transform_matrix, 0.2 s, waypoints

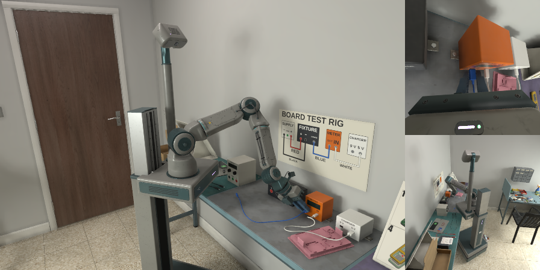R 628 95 37, 68 13 -72, 68 -48 56, 16. Base. Camera 649 -1089 701, -39 89 -26, 92 39 -4
matrix: 0.273 0.680 0.681 0.628 0.870 -0.477 0.127 0.095 0.411 0.557 -0.722 0.037; gripper: 0.016
base: 0.000 0.000 0.000

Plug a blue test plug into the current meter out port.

matrix: 0.265 0.679 0.685 0.634 0.868 -0.477 0.138 0.103 0.420 0.558 -0.716 0.037; gripper: 0.009
